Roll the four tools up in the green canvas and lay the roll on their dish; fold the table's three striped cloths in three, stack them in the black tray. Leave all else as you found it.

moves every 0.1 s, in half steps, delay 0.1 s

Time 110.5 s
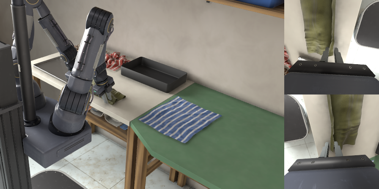C529 R472725636522594527559466573018e466603581 L433725668522594527441534427018e379604655

R493488494 L495488493
R497494497498500501500
hold
hold
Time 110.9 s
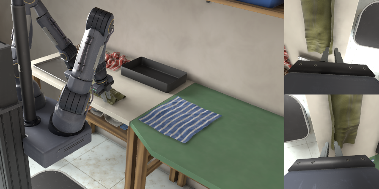C529 R471723635521594525560467573018e467602578 L433723667521594525441533427018e376603655

R500498500 L499498498500500500506
R502488499499500503500 L499488498497500503500
R505476496495500504503 L503476497496500506520
R517468493490500508500 L511468496492500507500
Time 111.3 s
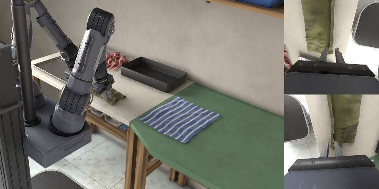C529 R472722635520595525560468573018e468602577 L433721667520595524440531426031e375603655

R529466491487500510511 L520470496488502509517
R543472489487500512500 L533478496488502509500
R553478487487500512513 L545486493488500509517
R561484484488498509500 L550492491490500508500
